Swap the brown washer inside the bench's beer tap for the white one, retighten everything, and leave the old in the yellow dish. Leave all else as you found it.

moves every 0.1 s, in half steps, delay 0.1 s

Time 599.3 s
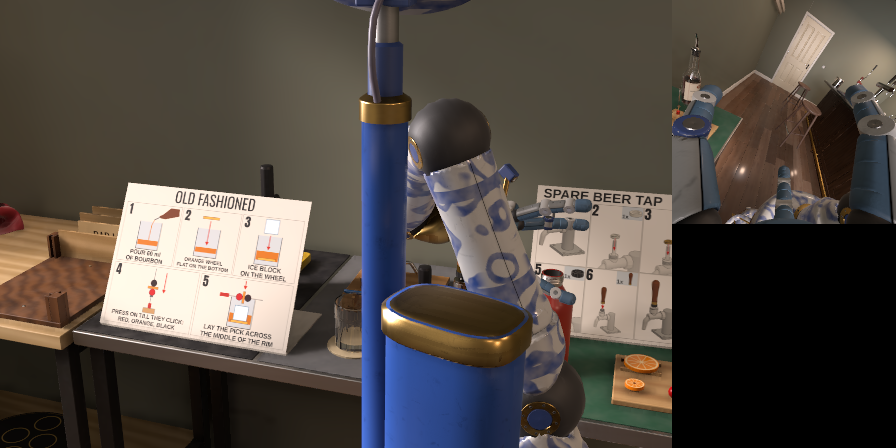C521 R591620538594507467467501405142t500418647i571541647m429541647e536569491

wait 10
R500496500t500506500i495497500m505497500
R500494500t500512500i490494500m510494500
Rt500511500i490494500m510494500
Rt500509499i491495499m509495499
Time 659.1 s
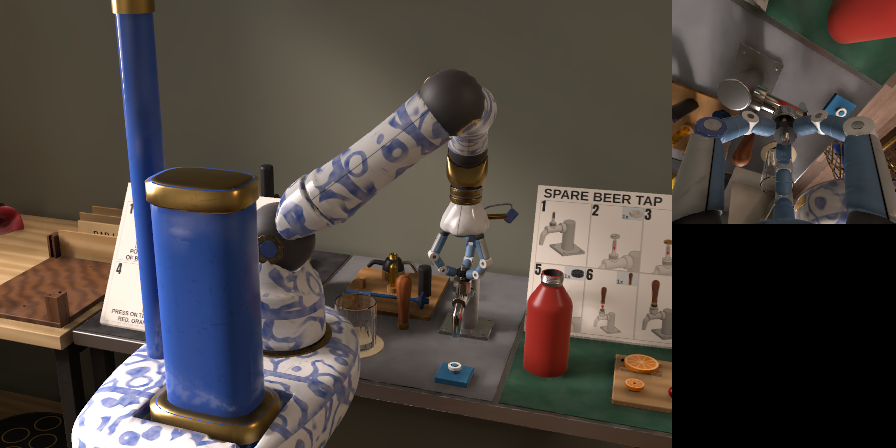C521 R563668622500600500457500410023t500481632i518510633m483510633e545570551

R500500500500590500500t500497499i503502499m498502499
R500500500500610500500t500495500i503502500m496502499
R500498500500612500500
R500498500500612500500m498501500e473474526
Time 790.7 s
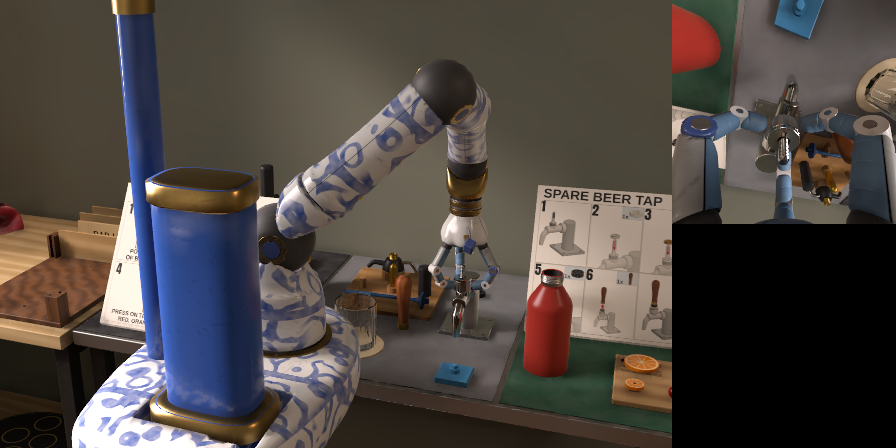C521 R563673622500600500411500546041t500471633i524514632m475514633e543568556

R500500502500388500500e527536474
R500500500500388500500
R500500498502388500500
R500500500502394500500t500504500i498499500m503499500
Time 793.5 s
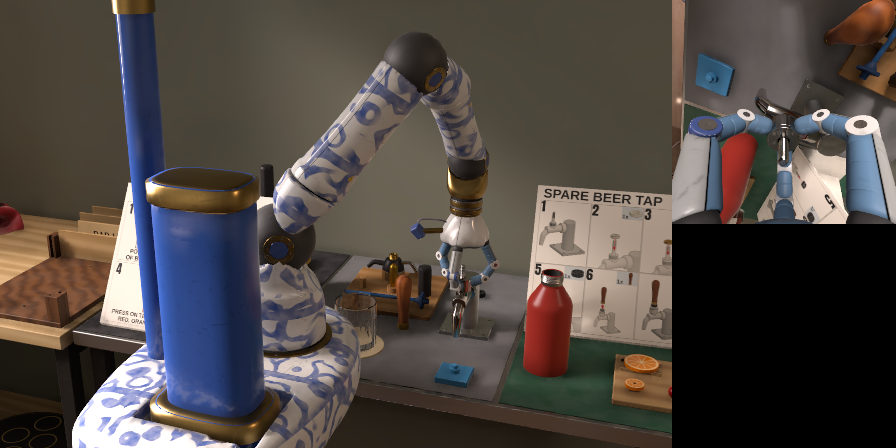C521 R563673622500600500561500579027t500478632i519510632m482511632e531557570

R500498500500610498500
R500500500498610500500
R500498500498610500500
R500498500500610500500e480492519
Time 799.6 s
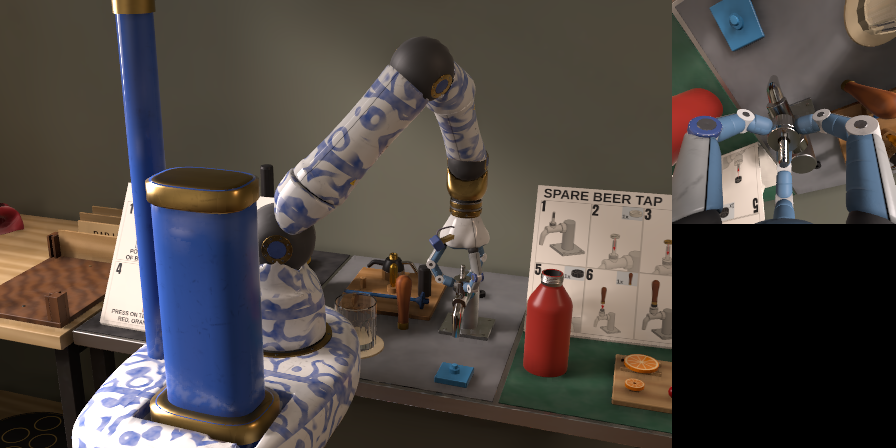C521 R563674622500600500480500598028t500478631i519510632m481511632e535560566

R500498500498610500500
R500498500498610500500
R500498500500610500500e480490521
R500498500500608498500
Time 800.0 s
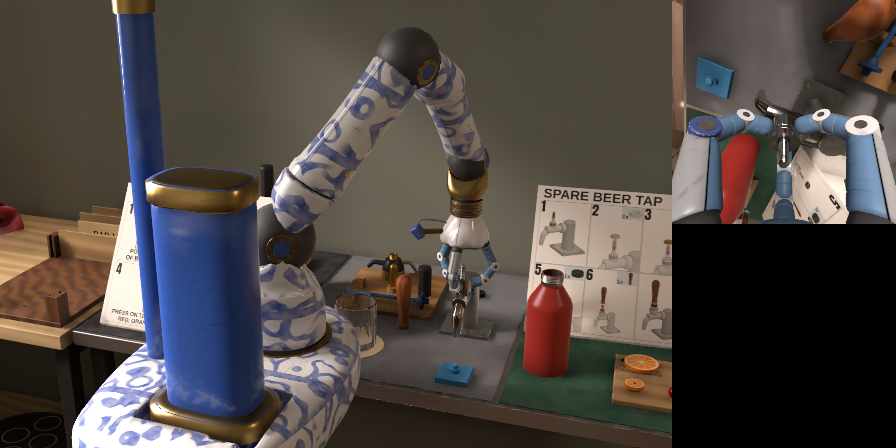C521 R563674622500600500557501582028t500478632i519510632m482511632e530557572

R500498500500608498500
R500498500500608500500
R500498500500610500500
R500498500498608500500e484494520
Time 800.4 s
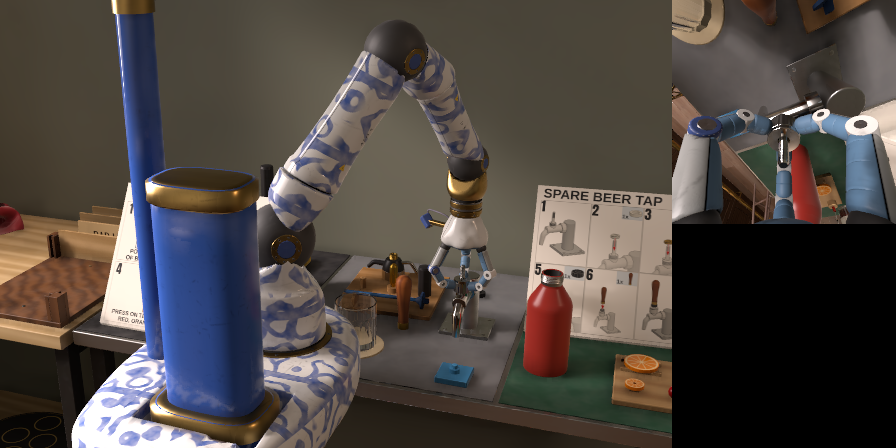C521 R563674622500600500598500518028t500478632i519510632m482511632e525555577

R500498500498608500500
R500498500500610500500i491497495
R500498500500610498500
R500498500498610498500
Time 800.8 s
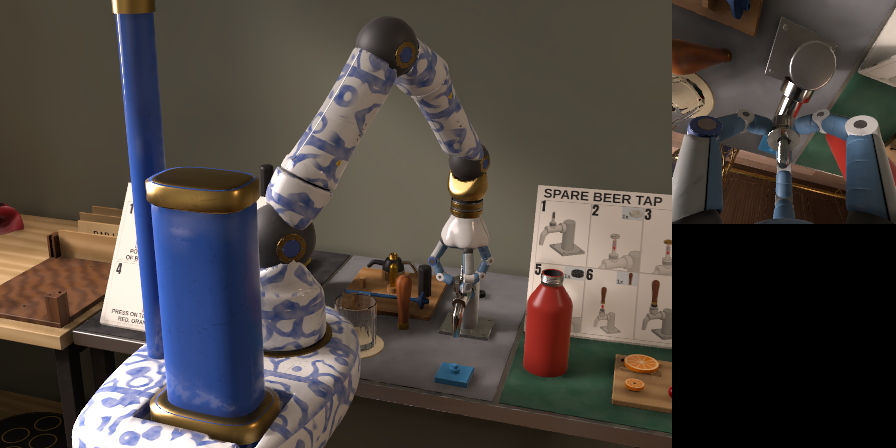C521 R563674622499600500575501434028t500478632i519510632m481511633e521554583

R500498500498610500500e485498518
R500498500500608500500
R500498500500608500500
R500498500498608500500
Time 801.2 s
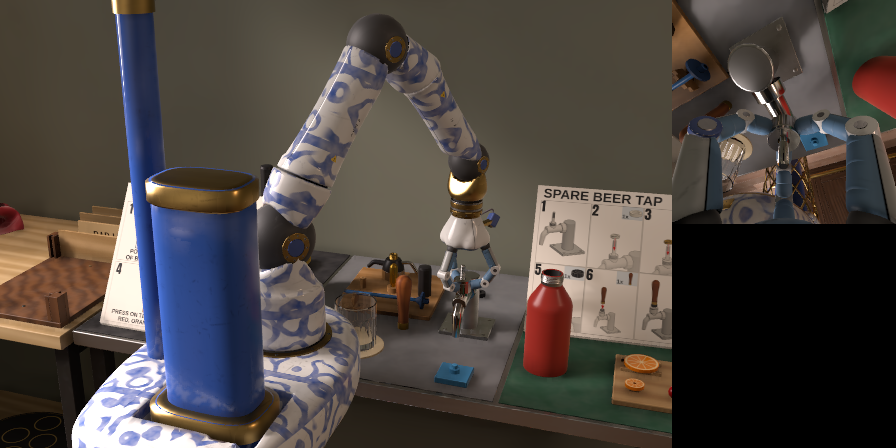C521 R563674622500600501506501400028t500478632i519511632m481511633e518554587

R500498500498610500500
R500498500498602498500
R500498500498566498500
hold
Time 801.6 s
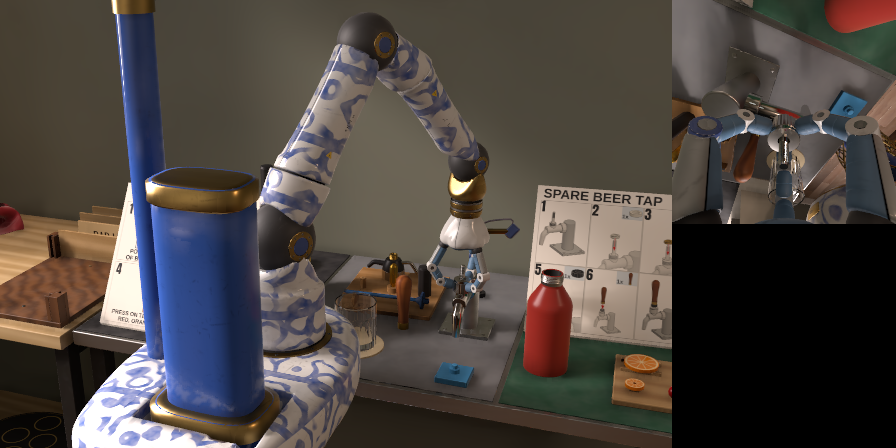C521 R563674622500600500442500418028t500478632i519511632m481511633e515554591

hold
hold
R500498500500498500500t500502499i495499498m505497497
R500498500500496500500t500500499i499500500m501500500
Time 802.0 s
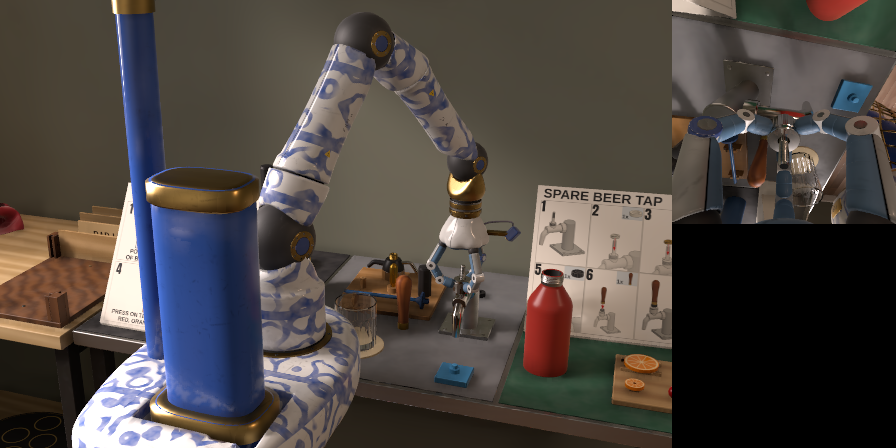C521 R563674622500600500434500425028t500478632i519511632m481511633e514554591

R500498500500492500500t500499500i501500500m499500500
R500498500500480502500t500498500i501501500m499501500
R500500500500448502500t500498500i502501499m498501499
R500500500500414500500t500497500i502501499m498502499
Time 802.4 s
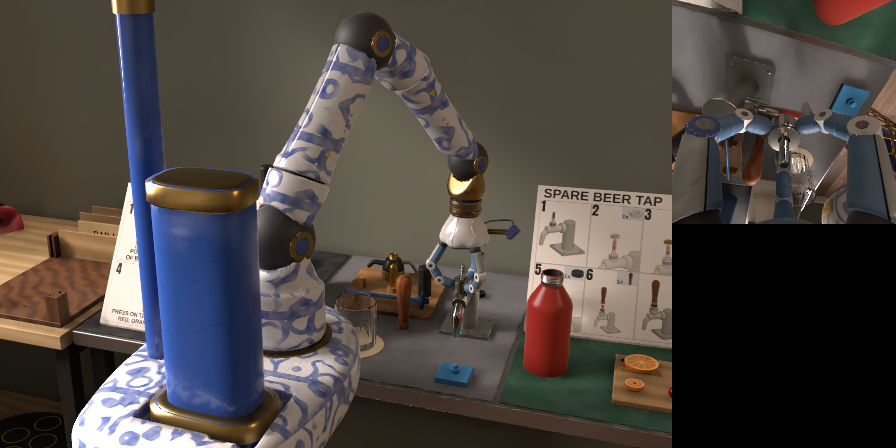C521 R563674622500600500443500418031t500476632i521512633m480512633e514554591

R500500500502396500500t500496501i504502500m496503500
R500498500502390500500
R500500500500390500500
R500500500500392500500m499500500e521502475
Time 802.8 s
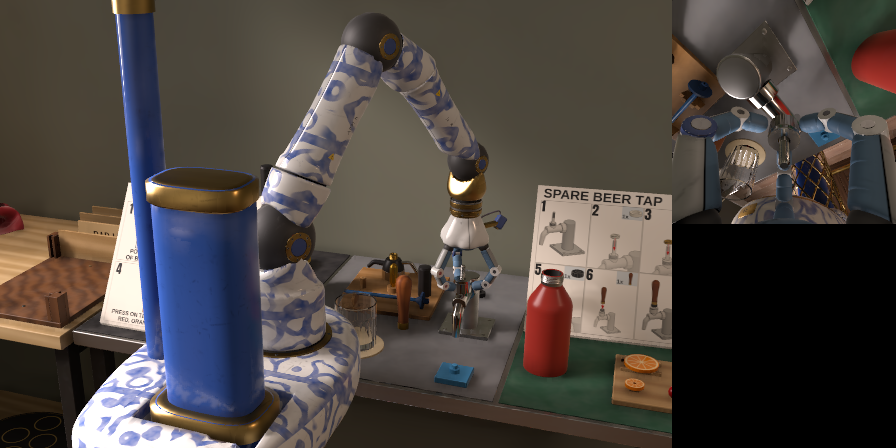C521 R563674622500600500514500401039t500472632i524514633m476514633e517554587

R500500500500392502500
R502498498502392502500
R500500500502394502500
R498500500500398500500t500504500i498499500m503499500
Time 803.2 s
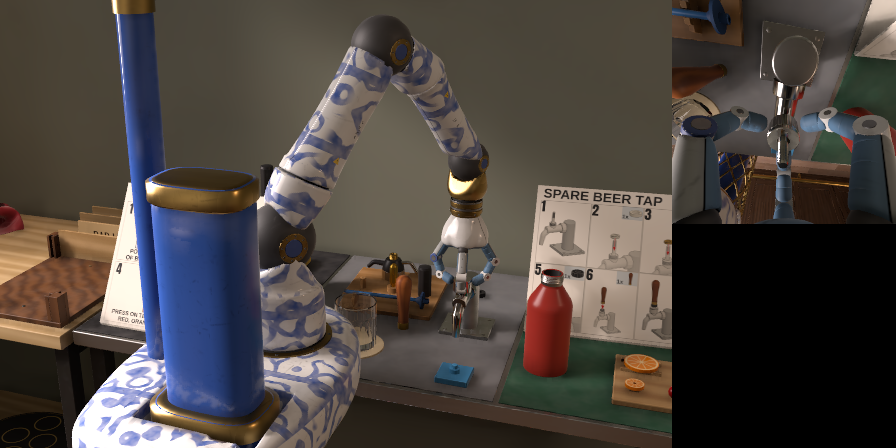C521 R563674622500600500580500440040t500471633i524514633m475514633e521554583

R500500500500424500500t500506500i496497500m505497500
R500500500500454500500
R500500500500476500500t500504500i496497500m505497500
R500500500500488500500t500498500i495498500m505497500
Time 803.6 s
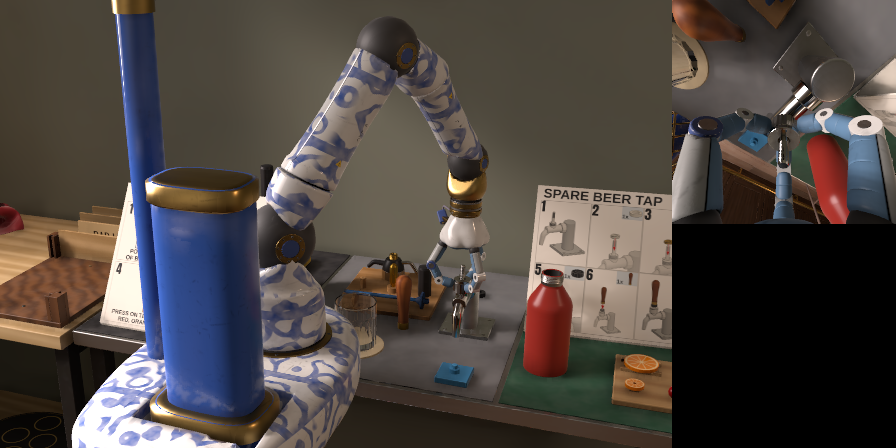C521 R563674622500600500599500485031t500477633i521512633m479512633e523554580

R500500500500498500500i495498500m500500499
R500500500500504500500t500501498i497498498m504498497
Rt500507497i491495494m510495494
Rt500511494i486493490m515492490
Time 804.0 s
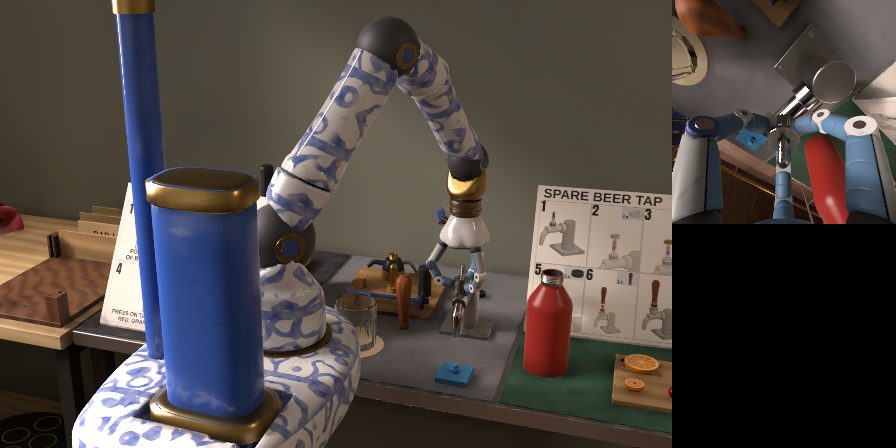C521 R563674622500600500599500487029t500477632i519510633m481511632e523554580

Rt500507497i489494493m512493493
Rm511494493
hold
hold
Ri489495493
R498498500
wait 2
R498498500500518500500t500508495i487493491m514492491
R498498500500538500500t500509495i485492490m515491490
R498498500500548500500t500510494m516491489e495498503
